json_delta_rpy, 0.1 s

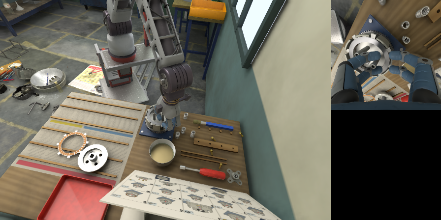R 886 16 84, -11 -2 -99, 99 11 -11, 16, tips 19 -17 130, 18 15 130, -18 15 130, -18 -16 130. Camera 1223 -175 626, -56 31 -77, 43 90 5

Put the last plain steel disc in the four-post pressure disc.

{"arm": {"position": {"x": 0.0, "y": 0.0, "z": 2.7}}}
